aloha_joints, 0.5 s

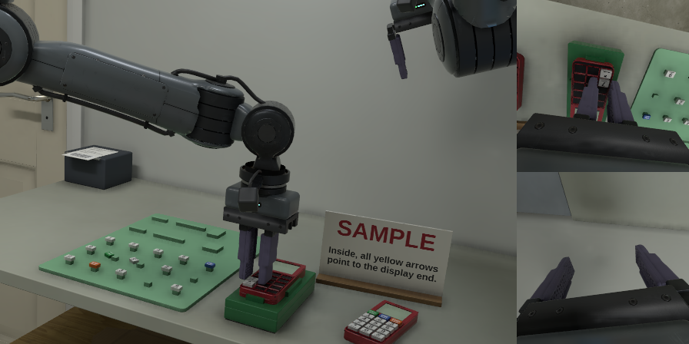R joints 30 8 -24 93 -13 -108 22, 595 -187 364, 30 -30 -91, -11 93 -34, 94. L joints -1 6 -53 86 -18 -81 71, 247 -31 61, 0 0 -100, 0 100 0, 19. Torso joints 786. Base. Camera -502 -337 406, 90 38 -24, 40 -91 8
[-0.017, 0.108, -0.922, 1.507, -0.311, -1.406, 1.232, 0.20, 0.530, 0.142, -0.412, 1.617, -0.228, -1.877, 0.382, 1.00, 0.786, 0.000, 0.000, 0.000]

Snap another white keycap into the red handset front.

[-0.085, 0.154, -0.769, 1.611, -0.377, -1.437, 1.153, 0.26, 0.530, 0.142, -0.412, 1.617, -0.228, -1.877, 0.382, 1.00, 0.786, 0.000, 0.000, 0.000]
